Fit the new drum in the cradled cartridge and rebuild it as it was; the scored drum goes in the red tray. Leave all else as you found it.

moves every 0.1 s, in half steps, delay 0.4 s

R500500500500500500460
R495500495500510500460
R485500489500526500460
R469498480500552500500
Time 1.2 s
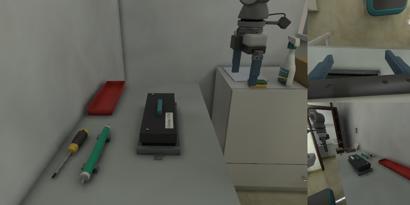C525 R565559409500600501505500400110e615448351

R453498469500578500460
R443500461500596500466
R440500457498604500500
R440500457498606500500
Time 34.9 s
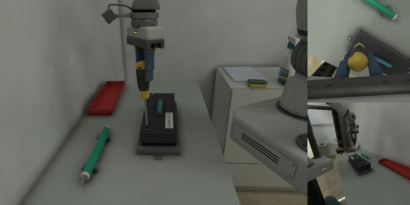C525 R492551391497600495441503581033e576450399

R500504502500384498500
R502504502502386500500
R502504502502386500500
R502504502502386500500
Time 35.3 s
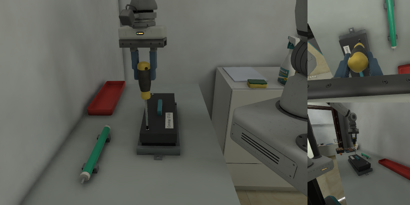C525 R492552391502600495401502513033e575451399

R500504502502386500500
R501504504502386500500
R501504504502386500500
R499504504502386500500
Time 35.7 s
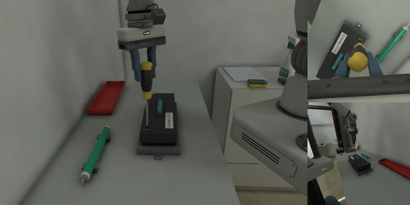C525 R492552391504600497417502444033e573452399

R499504504502384500500
R500504502502384502500
R500504502502386502500
R498504502502386502500
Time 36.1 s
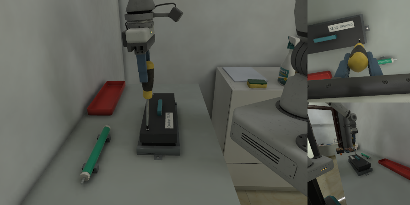C525 R492552391505600502494502400033e573452398

R496504503502386502500
R498504502500386502500
R498504502500386502500
R498504500500386502500
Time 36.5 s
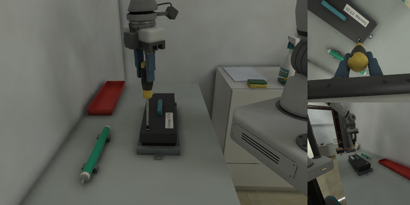C525 R492552391502600504561503421033e574452397

R498506500500384502500
R498506500500384502500
R498506500500386502500
R498506500500388502500
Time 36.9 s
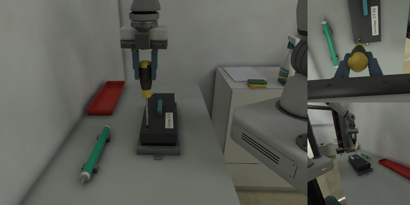C525 R492552391497600504600503500033e576451398

R498506500498400502500
R498506500498418502500
R498506498500450500500
R500506498500480500500
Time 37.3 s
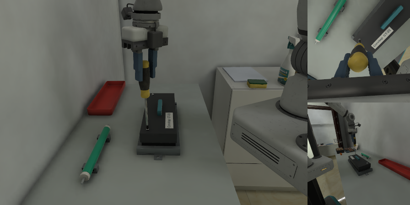C525 R492552391495600501568503573033e577450398

hold
R500506500
hold
R498504500500504500500
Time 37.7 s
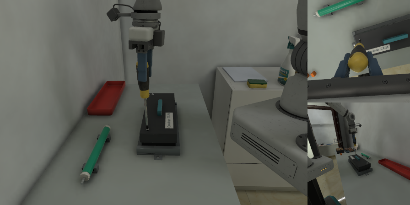C525 R492551391495600498526503597033e577450399

R500502500500506500500
R500498500498506500500
R500490500
R500470500500504500500
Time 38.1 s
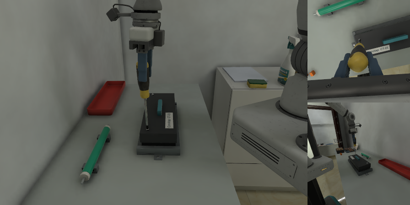C525 R492551391495600498525503597033e577450399

R501454504500514500500
R502460518498552498500
R503478534493592497500
R503492544493612497500
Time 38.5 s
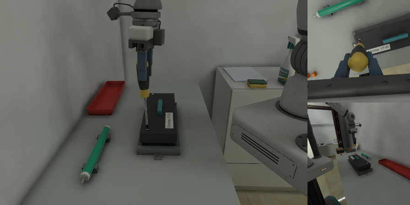C525 R492550391495600498528503596033e578450399

R503498546495618497500
R505500544495618497500
R504500542493618497500
R505500544493618497500
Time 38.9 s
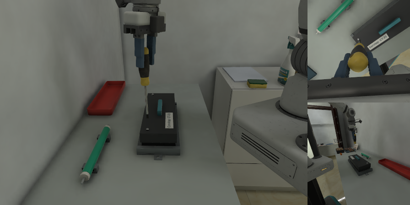C525 R492544396495600498568505574033e581449400

R505500544495618497500
R504500542495618495500
R504500542493618495500
R505500544493618497500
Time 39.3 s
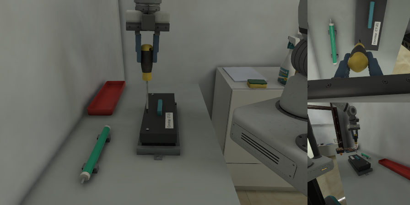C525 R493544405494600497600506498033e582448403

R505500544495618497500
R505500544495618497500
R503500544495618497500
R503500544493618497500
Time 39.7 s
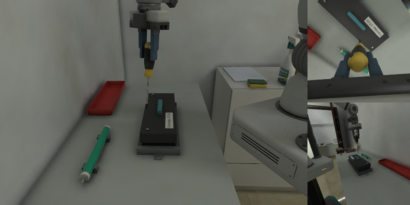C525 R494544414495600497564501423033e582448405

R504500542493618495500
R504500542493618495500
R505500544495618497500
R505500544495618497500
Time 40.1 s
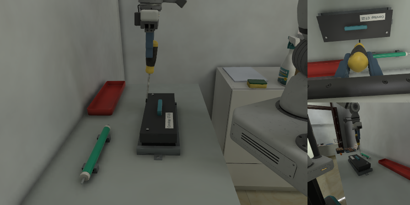C525 R495544424495600498485497401033e583448408

R505500544493618497500
R503500542493618497500
R504500542495618497500
R504498542495618495500
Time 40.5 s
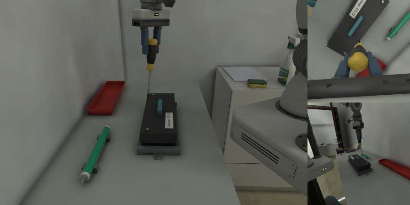C525 R496544433495600498416495447033e582449410

R505498544493618497500
R505500544493618497500
R505500544495618497500
R504500542495618495500
